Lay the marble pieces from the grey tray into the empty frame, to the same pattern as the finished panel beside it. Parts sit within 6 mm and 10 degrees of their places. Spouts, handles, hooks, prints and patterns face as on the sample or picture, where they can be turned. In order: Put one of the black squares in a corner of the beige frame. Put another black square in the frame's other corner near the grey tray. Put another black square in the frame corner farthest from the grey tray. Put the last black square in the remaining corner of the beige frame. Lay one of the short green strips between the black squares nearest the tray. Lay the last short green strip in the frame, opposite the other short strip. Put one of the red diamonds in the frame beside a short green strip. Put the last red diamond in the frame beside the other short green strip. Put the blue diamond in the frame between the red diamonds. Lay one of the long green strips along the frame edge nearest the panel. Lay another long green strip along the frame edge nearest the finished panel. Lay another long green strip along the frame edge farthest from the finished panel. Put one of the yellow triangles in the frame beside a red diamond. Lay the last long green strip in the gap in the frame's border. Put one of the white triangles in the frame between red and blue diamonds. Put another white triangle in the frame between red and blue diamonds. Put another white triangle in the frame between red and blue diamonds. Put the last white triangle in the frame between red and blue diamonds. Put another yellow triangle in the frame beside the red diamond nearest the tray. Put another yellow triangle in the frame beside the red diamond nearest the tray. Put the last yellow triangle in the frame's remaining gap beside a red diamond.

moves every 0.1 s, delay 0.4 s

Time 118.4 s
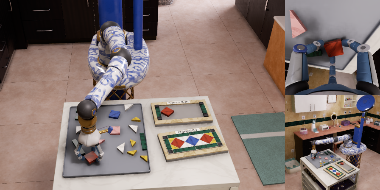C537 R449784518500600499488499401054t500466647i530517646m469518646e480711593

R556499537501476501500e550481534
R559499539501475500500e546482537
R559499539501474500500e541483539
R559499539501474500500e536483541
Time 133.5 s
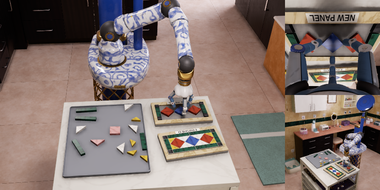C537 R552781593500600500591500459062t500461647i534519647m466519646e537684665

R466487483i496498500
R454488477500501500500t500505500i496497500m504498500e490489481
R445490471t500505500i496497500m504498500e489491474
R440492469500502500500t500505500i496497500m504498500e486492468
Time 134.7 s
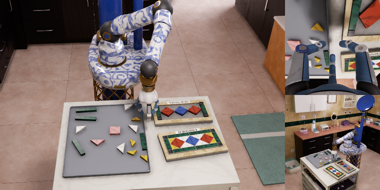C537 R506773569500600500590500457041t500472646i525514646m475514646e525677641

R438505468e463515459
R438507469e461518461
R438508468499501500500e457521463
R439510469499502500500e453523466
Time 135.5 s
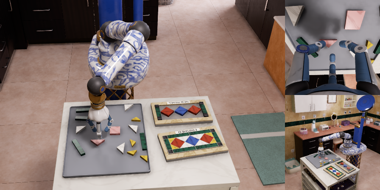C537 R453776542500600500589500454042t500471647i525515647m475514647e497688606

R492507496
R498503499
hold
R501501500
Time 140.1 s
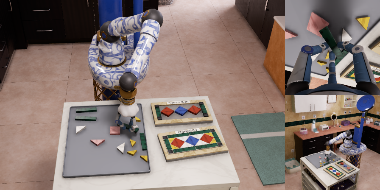C537 R490780557499600499599501510024t500481646i520512647m483508646e514680624

R556500526500483499500i493495497m505501499e514499526
R551501523501485499500e512501522
R543501518501487500500e509503517
R534502515500490500500e507503512
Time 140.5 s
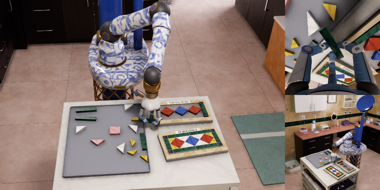C537 R512780567500600499595501532024t500481646i520512647m483508646e523677638

R523502511500493499500e505503508
R514501506500496499500
R507501502
hold
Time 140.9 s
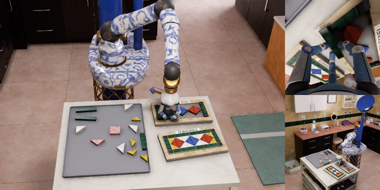C537 R534780577499600500585501553024t500481646i520511647m484509646e528677647

hold
hold
hold
hold
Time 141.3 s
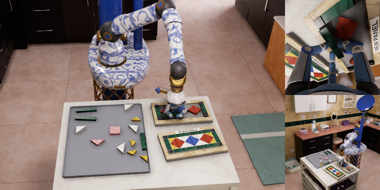C537 R542781580500600499581500559024t500481646i520511647m484509646e530678650

R499501500
R499503500501500501500
R499505500
R500506500500500501500
R500504500
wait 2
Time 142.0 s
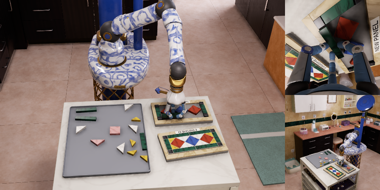C537 R541782580500600500581500559024t500481646i520511647m484509646e530679650

hold
R499500500t500502499i496497498m502500499
Rt500501500i499500500m501500500
Rt500499500i501500500m499501500
Rt500498500i501501500m498501500
Rt500497500i502501500m497502500
Rt500497500m497502500
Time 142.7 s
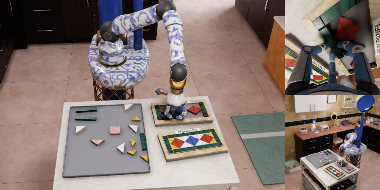C537 R541784580499600500581501559024t500481646i520511647m484509646e531680649

Rt500496500i501501499m497502500
Ri500500499m497502500
hold
Rt500499500i499500500
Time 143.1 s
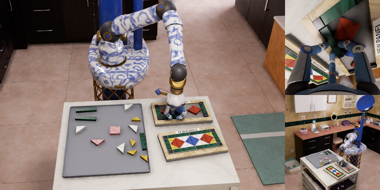C537 R541784580499600500581501559028t500480647i522512648m483509646e530680649

R500499499
R500500496
R500500496
hold
hold
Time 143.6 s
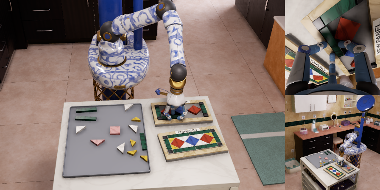C537 R541784580499600500581501559034t500475647i523513647m479512646e530680649

hold
hold
hold
R500493500t500496500i503502500m497503501
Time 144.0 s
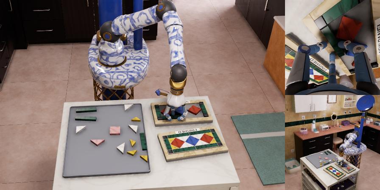C537 R541784579499600500581501559034t500475647i522513647m478512646e530681648

R499487500
R490484500
R478485500m498501500
R461486500500502500500i501500500e487482501
R447487500500503500500e484480499
R437490501500503500500e480478494
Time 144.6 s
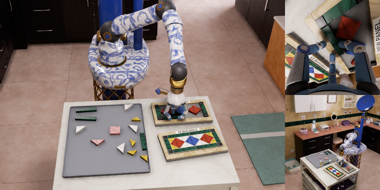C537 R541782579499600500581501559037t500473647i523514647m477513646e530679649

R430493501500503500500e476479490
R427495501500503501500e475482486
R427497501501503501500e475486483
R427500501501503501500e474489479
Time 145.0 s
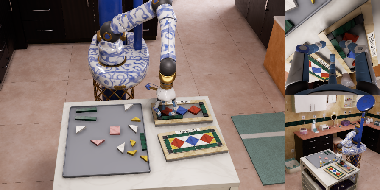C537 R526775579499600500582501557042t500471647i525515647m475515647e524671649

R426502501500503500500e473492476
R427504501500503500500e471495474
R427506501500503501500e459493471
R427509501500504501500e444489471
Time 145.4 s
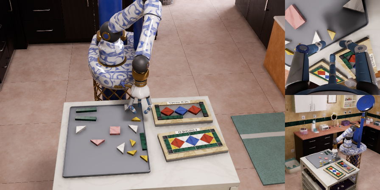C537 R500773579500600499584500554042t500471647i525515647m475515647e513663643

R429510501e435490474
R438512501500503500500e440495479
R448513501e450500483
R464513501499502501500e463503487
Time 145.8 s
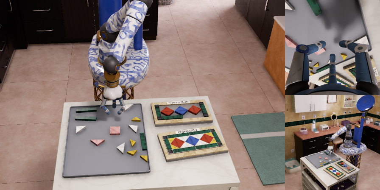C537 R465775580500600500587500549042t500471647i525515647m475515647e499660632

R478512501e475503492
R490508501500501500500e485503496
R497504500e492501499
R500501500
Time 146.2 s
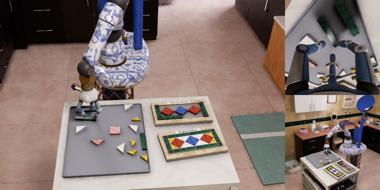C537 R439780580501600500589500546042t500471647i525515647m475515647e474657622

hold
hold
hold
hold
